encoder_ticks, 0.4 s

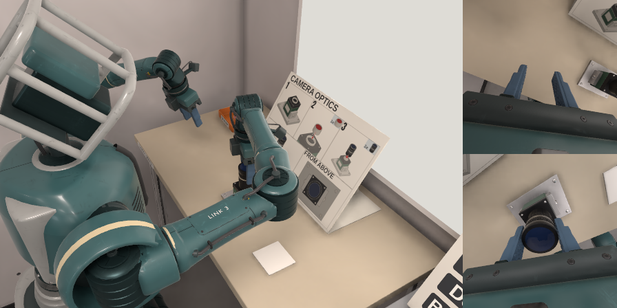R joints 92 -1 -88 72 -89 92 89, 466 76 121, 0 -1 -100, -28 -96 0, 49. L joints 69 70 -51 126 -102 101 63, 414 315 182, 31 7 -95, 23 -97 1, 44. Torso joints 381. Base. Camera 17 -680 854, 37 70 -60, 88 -48 -2
3095,2038,1042,2872,1037,3098,3065,49,2834,2848,1471,3476,890,3202,2760,44,381,0,0,2048

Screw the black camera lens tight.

3097,2044,1038,2880,1042,3092,3665,39,2834,2848,1471,3477,890,3202,2760,44,381,0,0,2048
